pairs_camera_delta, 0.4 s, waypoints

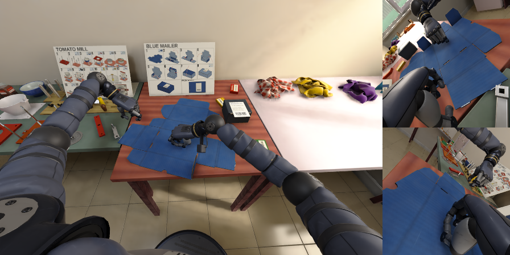R -64 83 642, -23 62 75, -94 -35 0, 0, tips 17 39 105, 19 51 107, 6 44 69, -10 41 62, -21 40 55. L -291 -37 704, 5 69 72, -96 -15 22, 25, tips 17 -19 107, 17 -74 108, 6 -44 74, -10 -40 66, -21 -39 60. Base. Camera 523, 0 -69 -73

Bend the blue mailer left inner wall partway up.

R: position x=-2 y=+12 z=+12 rotation rx=-0.5 ry=-0.8 rz=+0.5 thumb thumb_x=+1 thumb_y=+2 thumb_z=+0 index index_x=+0 index_y=-2 index_z=-1 middle middle_x=+0 middle_y=+0 middle_z=+0 ring ring_x=+0 ring_y=-1 ring_z=+0 little little_x=+0 little_y=+0 little_z=+0 | L: position x=-3 y=+11 z=+15 rotation rx=-0.2 ry=+0.0 rz=+0.0 grip=-1 thumb thumb_x=+0 thumb_y=+0 thumb_z=+0 index index_x=+0 index_y=+0 index_z=+0 middle middle_x=+0 middle_y=+0 middle_z=+0 ring ring_x=+0 ring_y=+0 ring_z=+0 little little_x=-1 little_y=+0 little_z=-1 | base forward=+0 left=+0 turn_left=+0.0
